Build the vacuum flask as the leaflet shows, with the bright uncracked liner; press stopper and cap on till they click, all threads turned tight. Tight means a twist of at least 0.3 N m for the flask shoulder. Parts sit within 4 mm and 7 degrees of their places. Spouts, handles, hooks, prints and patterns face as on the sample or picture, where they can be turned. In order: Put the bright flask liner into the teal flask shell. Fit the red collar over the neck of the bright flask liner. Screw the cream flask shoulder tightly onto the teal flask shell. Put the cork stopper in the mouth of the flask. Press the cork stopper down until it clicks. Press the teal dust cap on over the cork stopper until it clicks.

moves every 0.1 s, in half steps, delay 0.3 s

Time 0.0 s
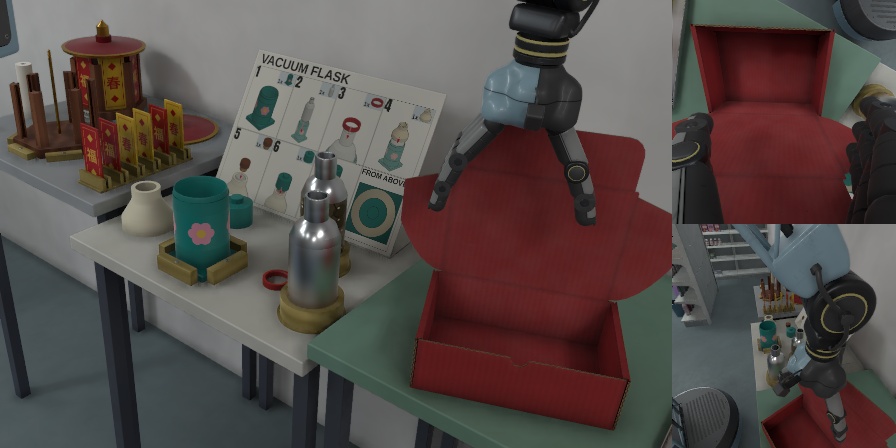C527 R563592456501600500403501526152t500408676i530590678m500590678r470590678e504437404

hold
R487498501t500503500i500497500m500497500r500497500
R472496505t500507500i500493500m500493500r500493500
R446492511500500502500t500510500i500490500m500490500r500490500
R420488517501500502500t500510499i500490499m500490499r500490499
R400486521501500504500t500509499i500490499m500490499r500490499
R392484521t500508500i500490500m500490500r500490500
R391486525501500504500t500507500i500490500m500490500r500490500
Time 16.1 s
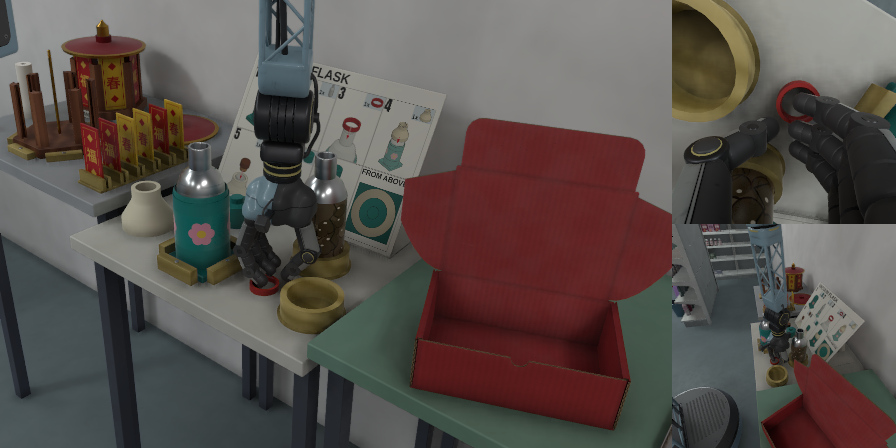C527 R485655509499600504404498528005t500486673i530515677m500514673r470515677e480473483

R498476500500492500500m500503505
R500474500500484500500t500490503i500506501m500502502r500506501
R499480496498474500500t500490501i500507500m500505500r500507500
R495484495498466500500t500489500i500509500m500508499r500509500
R491488496500462500500t500488500i500511500m500510499r500511500
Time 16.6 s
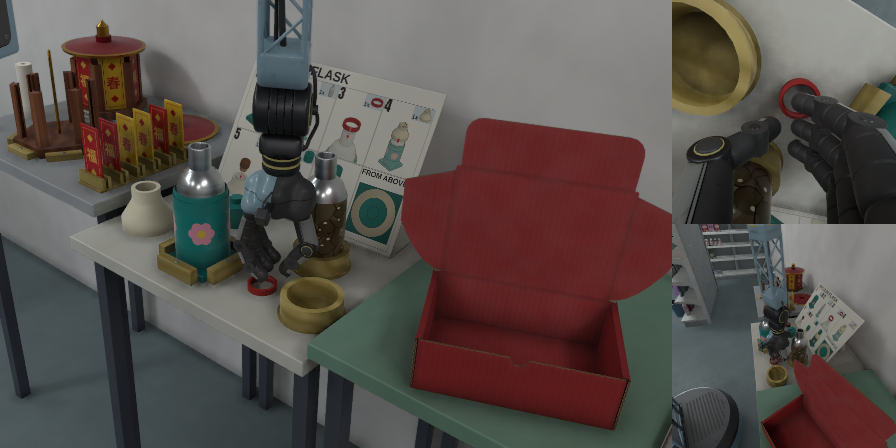C527 R485652509499600504403498525011t500483675i530517678m500518679r470517678e479470483

R492490492500462500500t500488500i500511500m500511500r500511500
R492494490498462501500t500488500i500511500m500512500r500511500
R490496491498462501500t500488500i500511500m500512500r500511500
R488496491498462500500t500490500i500510500m500510500r500510500
R488496489500464500500t500493500
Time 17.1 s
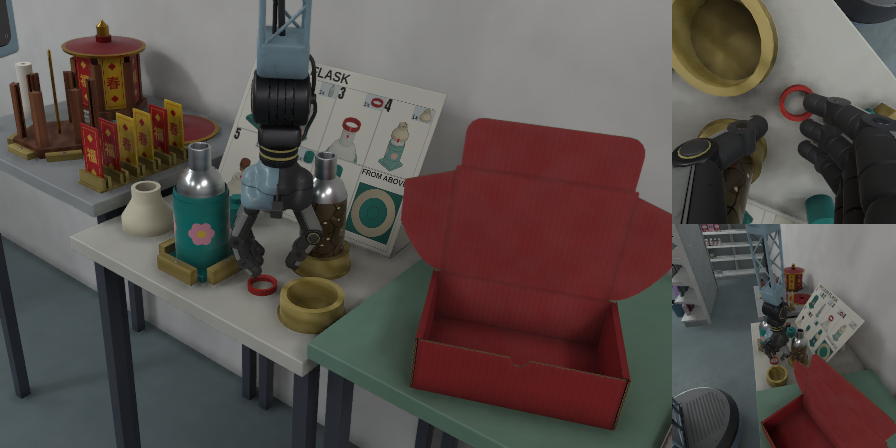C527 R483648507498600502400498491042t500466676i530532678m500532678r470532678e481466480

R488496489500464500500
R490494489498462500500
R491494494498456500500
R493494496498454500500
R497494497500456500500
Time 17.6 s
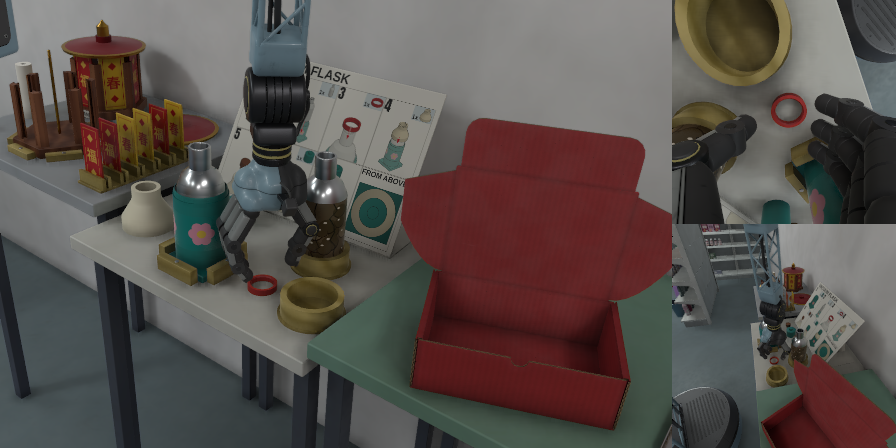C527 R481647504498600501407498462061t500457676i530541678m500541678r470541678e482465479

R498496500500460500500
R500496500500462500500
R500498502500462500500
R500496500500462500500
R500498500500466500500
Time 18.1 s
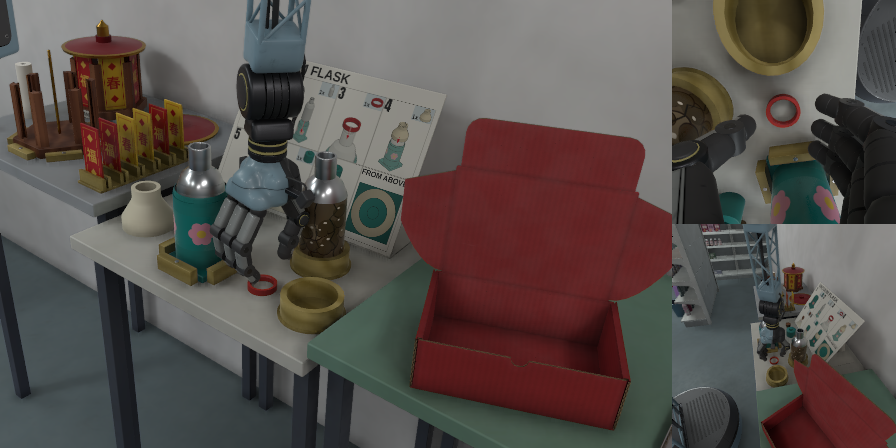C527 R479646504498600499431498428062t500456676i530542678m500541678r470542678e484464476

R500498502500478500500
hold
hold
hold
R498516500
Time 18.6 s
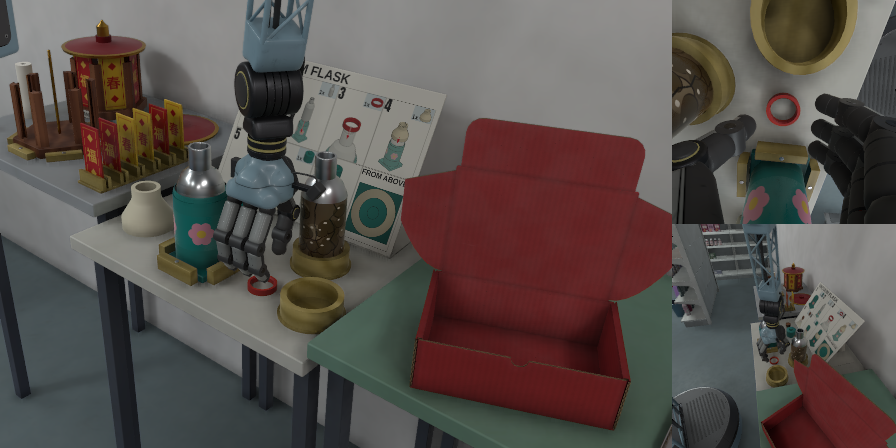C527 R480645504499600498450498414062t500456676i530542678m500541678r470542678e486465474

R498530501
R498542501
R497540503t500502500i500498500m500498500r500498500
R498536501t500505500i500495500m500495500r500495500
R498528500t500508500i500492500m500492500r500492500
R502516500t500511500i500489500m500489500r500489500
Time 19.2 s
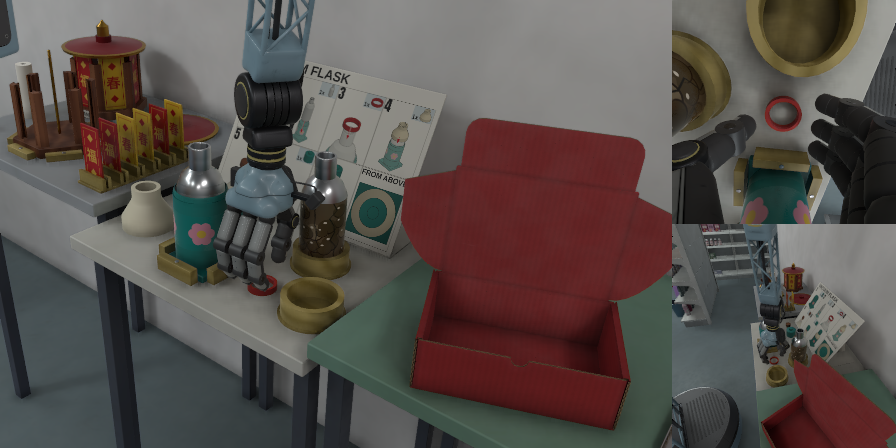C527 R479652504499600498449498414062t500456676i530542678m500541678r470542678e486471477

Rt500512500i500488500m500488500r500488500
Rt500512500i500488500m500488500r500488500
Rt500498500i500488500m500501500r500488500
Rt500503499i500500499m500496499r500500499
Rt500507498i500501499m500493498r500501499
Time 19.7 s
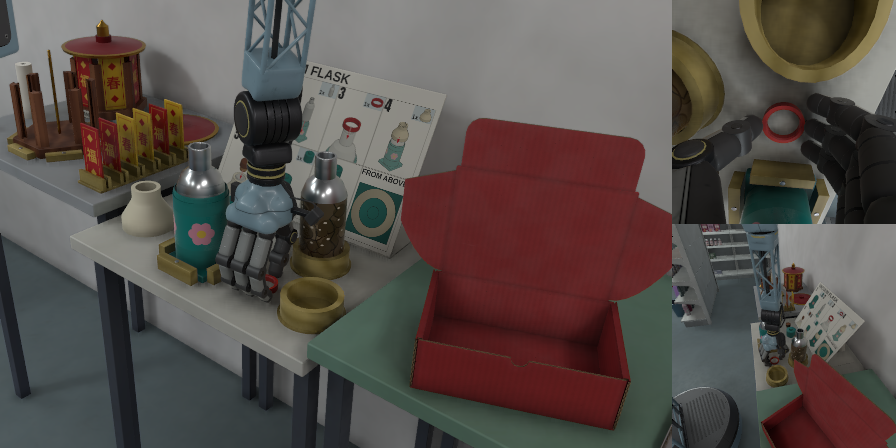C527 R479656504499600498449498414044t500465676i530529678m500533679r470529678e485474479

R498502500t500513497i500501499m500491498r500501499
Rt500514496i500498499m500490497r500498499
Ri500497499r500497499
Rt500511497m500487497
R500498500
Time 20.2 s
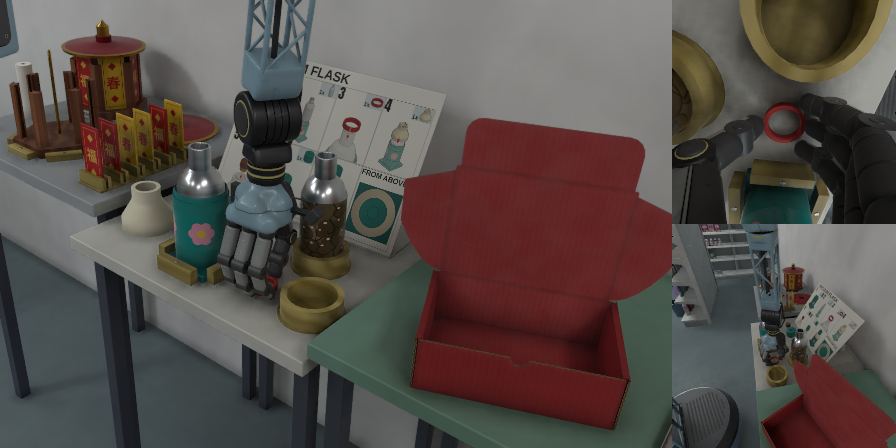C527 R479656504499600498449498414044t500467676i530524677m500534679r470524677e485474479

R500484500
R500464500
R500434500
R500412500
R500398500
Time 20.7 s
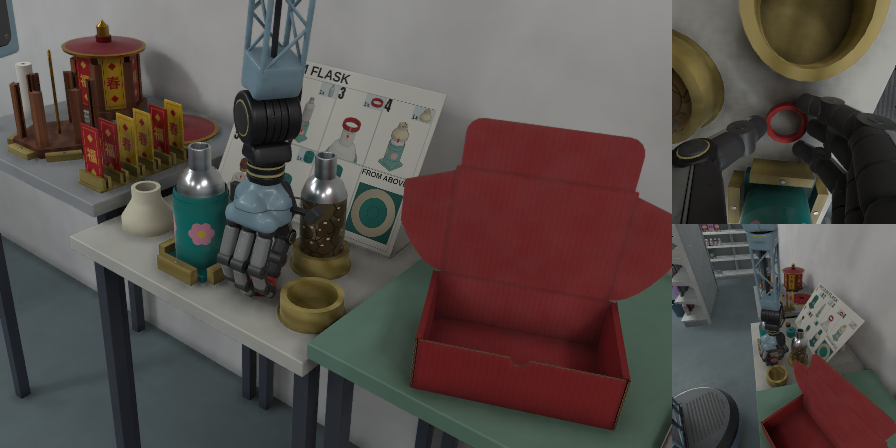C527 R479654504499600498449498414043t500469675i530522676m500536679r470522676e485472478

R496392501
R493390504
R488390505
R483392510
R475394517
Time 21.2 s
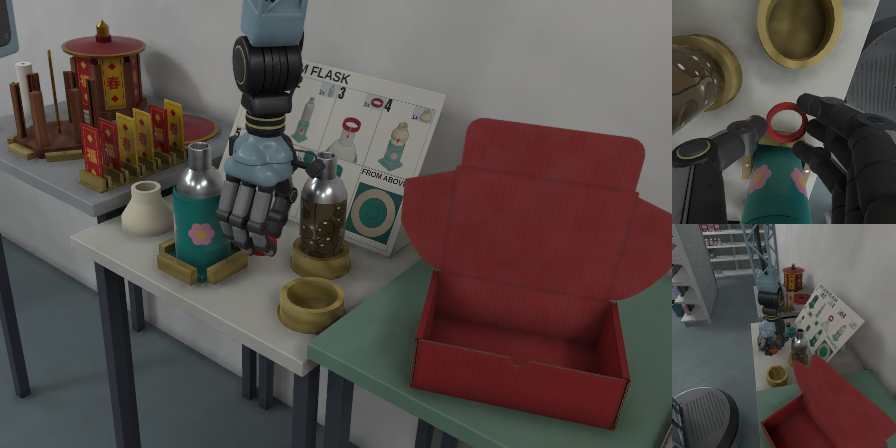C527 R479633504499600499449499414043t500469675i530522676m500536679r470522676e486454470

R463400526
R449410533
R431432545
R419456552
R422474551
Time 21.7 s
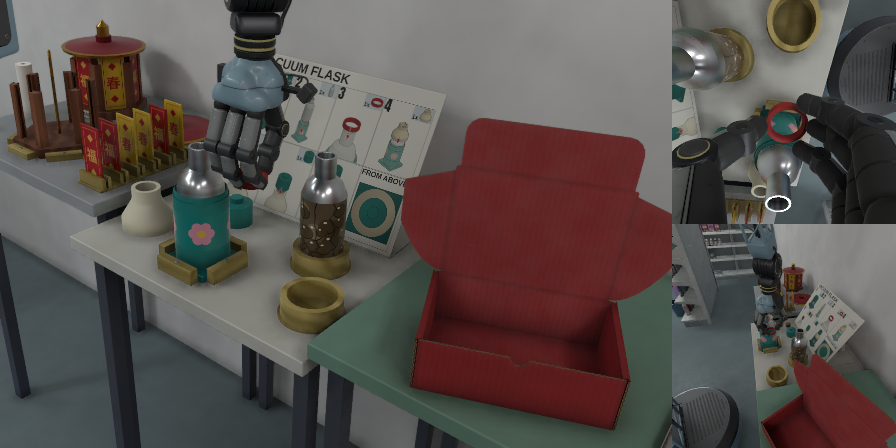C527 R473604509500600499449499414043t500469675i530522676m500536679r470522676e480430457

R433480545
R451486531
R469492519
R483498510
hold
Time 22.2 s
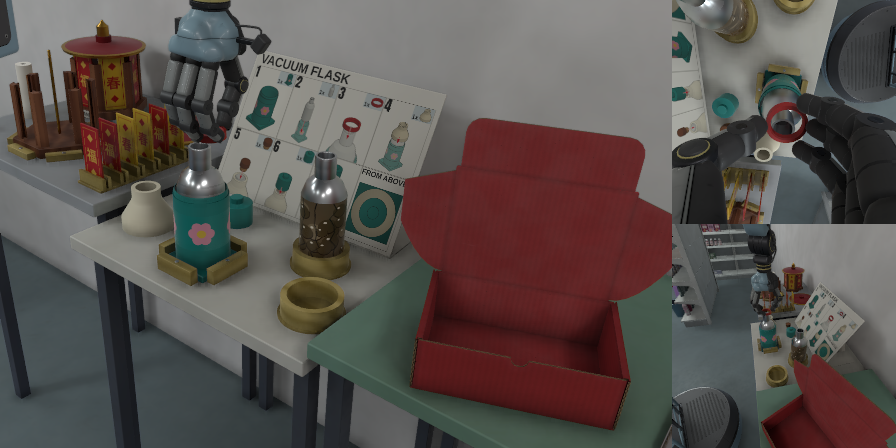C527 R454594520499600498449498414043t500469675i530522676m500536679r470522676e470425465

hold
hold
R502514500
R504526501
R501530502t500509498m500485496
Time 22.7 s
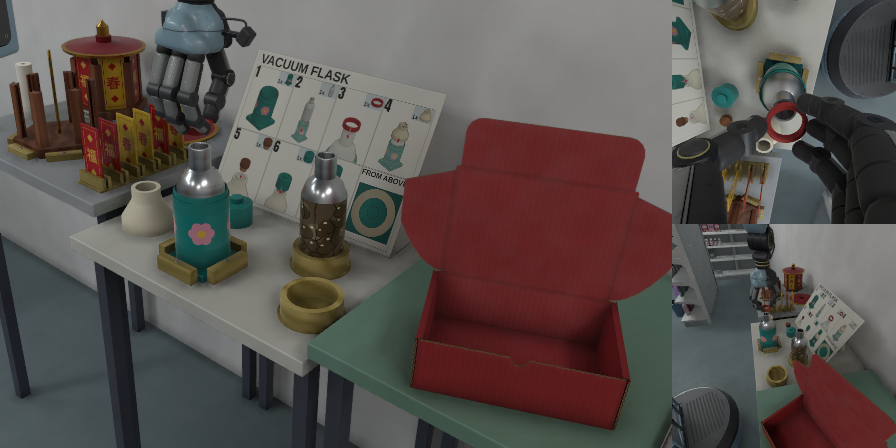C527 R451593522499600498449498414043t500469675i530522676m500536679r470522676e470425466

R501526502
R500522500
R500522498
R502524500
R502528500
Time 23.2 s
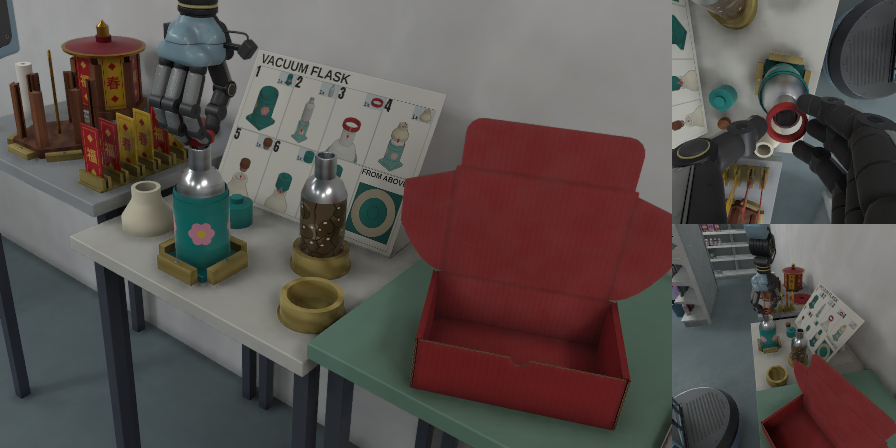C527 R452599523499600498449498414043t500469675i530522676m500535679r470522676e470430470

R500530500
R498532500
R500528500
R500524500
R500514500
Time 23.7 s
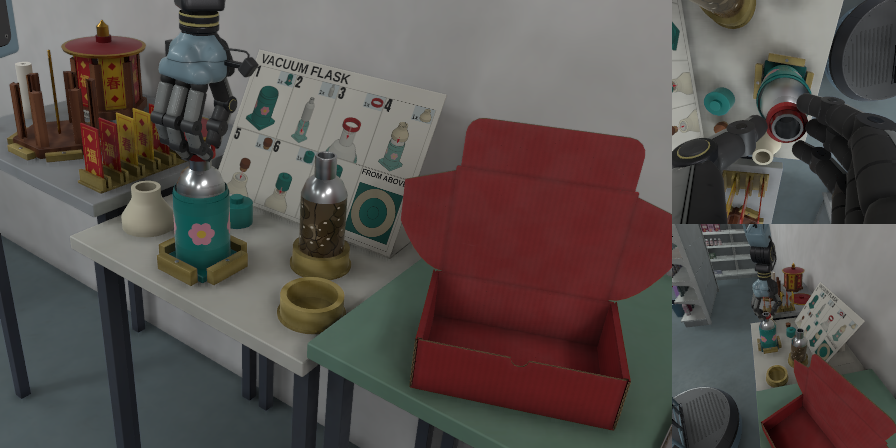C527 R452606523499600498449498414043t500469676i530522676m500535679r470522676e470434473

hold
hold
hold
R500500500t500505499m500492499
Rt500501500m500499500
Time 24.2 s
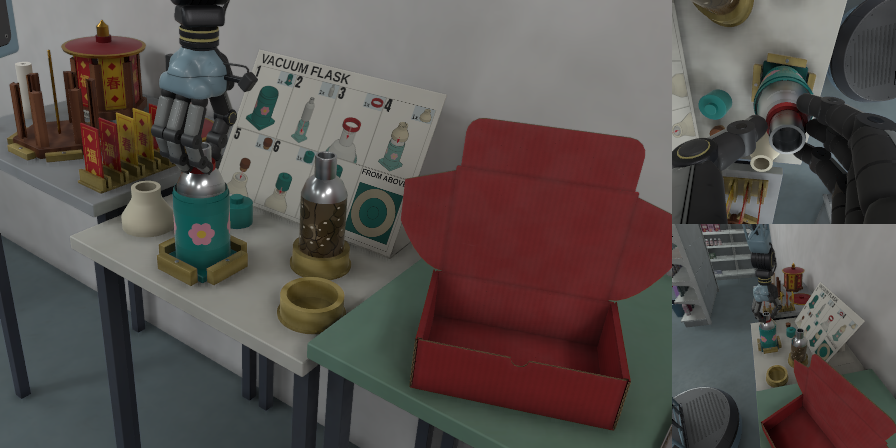C527 R452610523499600498449498414043t500469676i530522676m500535678r470522676e470437476

Rt500499500i500501500m500501500r500501500
hold
Rt500499500i500502500m500500499r500502500
Rt500498500i500502500m500501500r500502500
Rt500494500i500506500m500505500r500506500
R500496500t500497500i500505501m500501500r500505501
R500480500t500496500i500508501m500503500r500508501
R497460503t500494500i500511501m500505500r500511501
R485436513t500491500i500514501m500508500r500514501
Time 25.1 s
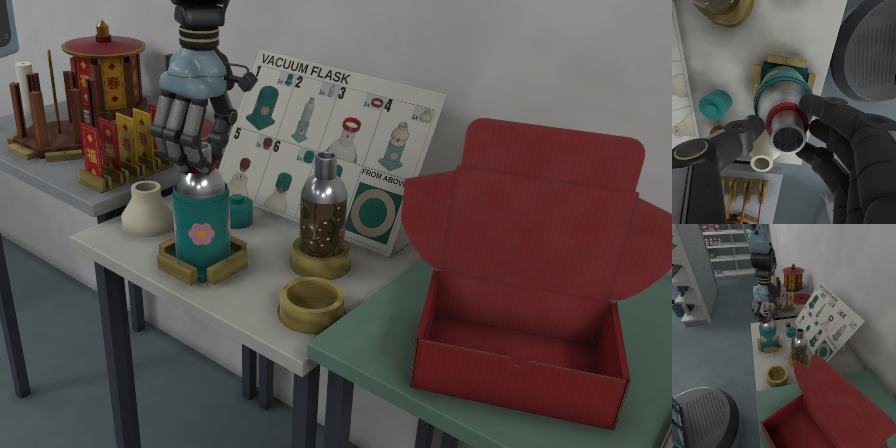C527 R452610523499600498449498414053t500464676i530527677m500540679r470527677e470437476

R470422528t500491500i500513501m500508500r500513501
R449436549500500498500m500505499
R432466568m500501500
R419502579m500499500e462524552
R421526579502500500500m500497500
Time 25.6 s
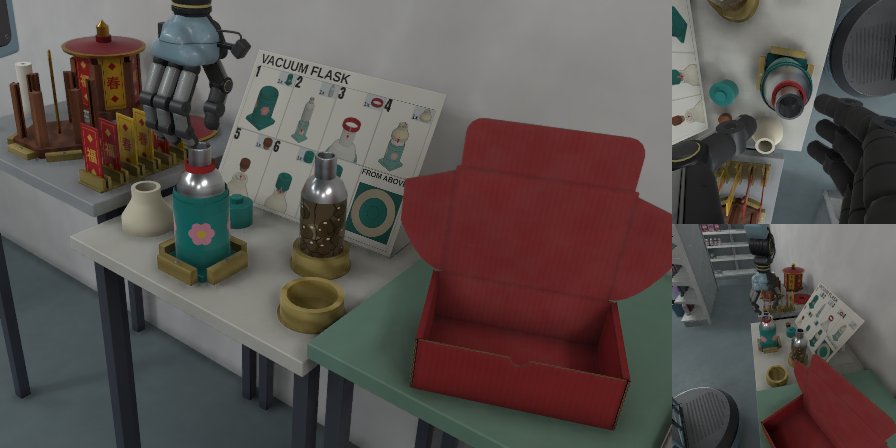C527 R446595528500600499449499414070t500455676i530543678m500548678r470543678e466428471

R426548572m500497500
R432562566m500497500
R441580555
R454592544
R472594528502500499500
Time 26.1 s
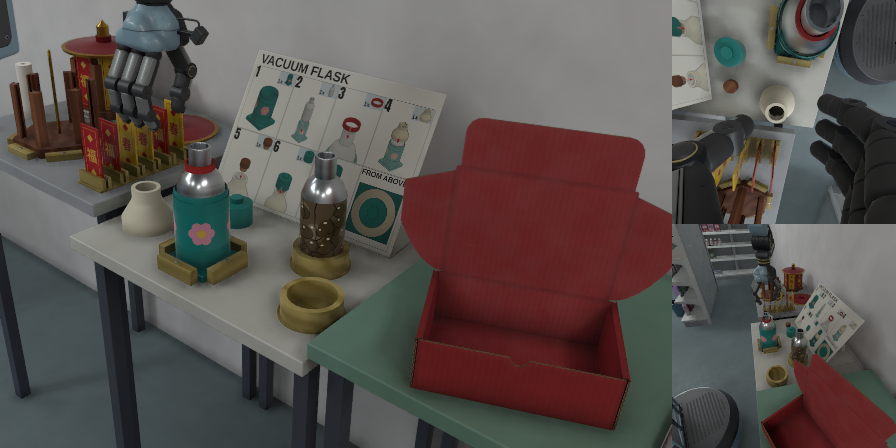C527 R429601545500600499449499414069t500454676i530544678m500546678r470544678e458435484

R484586517
R492564506
R498542501
R502518500
hold
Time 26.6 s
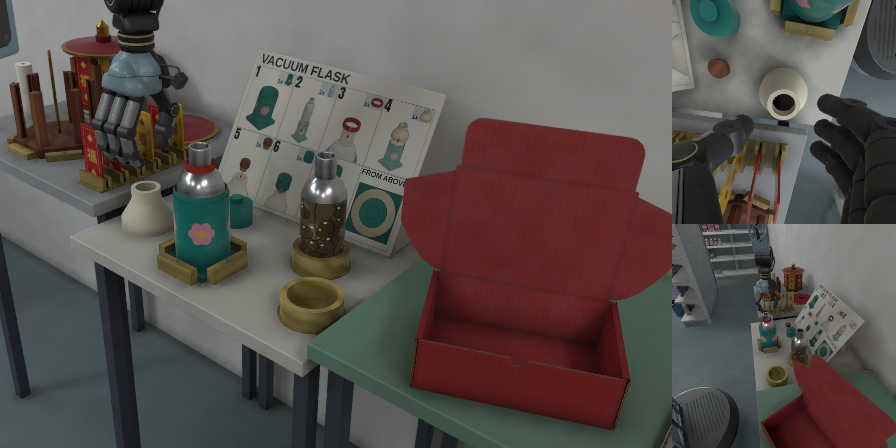C527 R419624554500600499449499414068t500454676i530544678m500545678r470544678e449457501

R500500500
hold
R500502500
R500514500
R500528500
R500540500
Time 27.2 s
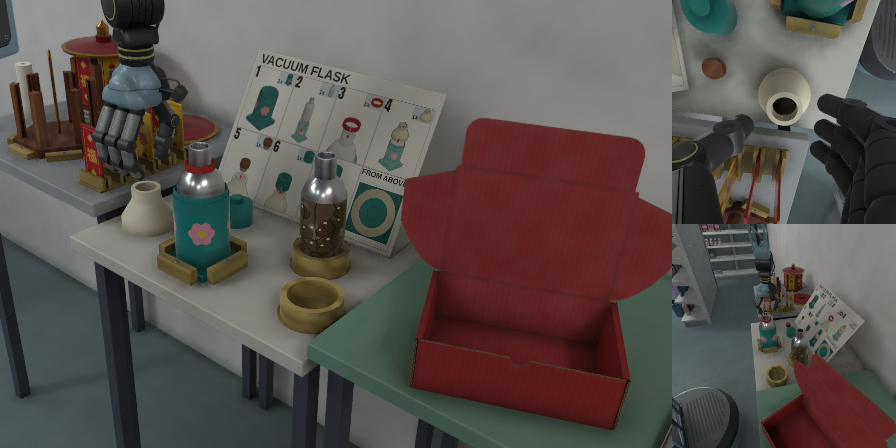C527 R420627554500600500449500414068t500454676i530544678m500545678r470544678e448458502

R500544502
R498544500
R500538500t500502500i500498500m500498500r500498500
R500532500t500505500i500495500m500495500r500495500
R502526500t500509500i500491500m500491500r500491500
